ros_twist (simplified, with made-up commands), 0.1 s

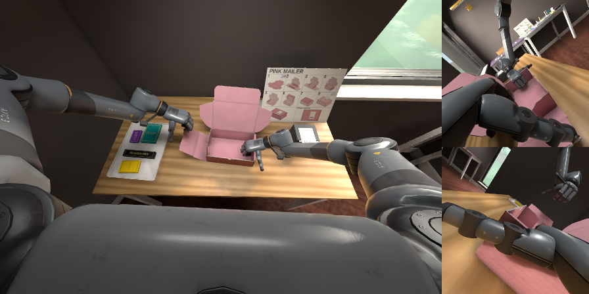R 473 -117 800, -3 30 -95, -5 95 30, 14, tips 123 3 45, 23 32 95, 6 35 93, -12 32 90. L 511 182 965, -1 -20 -98, 4 98 -21, 36, tips 78 13 105, 24 -44 103, 6 -35 90, -12 -33 83. Base. Head 3 61. Camera 110 4 1543, 48 2 -88, 4 -100 0

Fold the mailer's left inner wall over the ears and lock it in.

right_twist: {linear: {x: 0.000, y: 0.000, z: 0.000}, angular: {x: 0.00, y: 0.00, z: 0.00}}
right_gripper: {position: 0.012}
right_thumb: {thumb_x: 0.000, thumb_y: 0.000, thumb_z: 0.000}
right_index: {index_x: 0.000, index_y: 0.000, index_z: 0.000}
right_middle: {middle_x: 0.000, middle_y: 0.000, middle_z: 0.000}
right_ring: {ring_x: 0.000, ring_y: 0.000, ring_z: 0.000}
left_twist: {linear: {x: 0.003, y: 0.152, z: -0.152}, angular: {x: 0.00, y: 0.00, z: -0.09}}
left_gripper: {position: 0.034}
left_thumb: {thumb_x: 0.037, thumb_y: 0.009, thumb_z: -0.037}
left_index: {index_x: -0.012, index_y: 0.016, index_z: -0.015}
left_middle: {middle_x: 0.000, middle_y: -0.007, middle_z: 0.014}
left_ring: {ring_x: 0.001, ring_y: 0.003, ring_z: 0.014}
cmd_vel: {linear: {x: 0.000, y: 0.000}, angular: {z: 0.00}}
head: {pan: 0.00, tilt: 0.00}
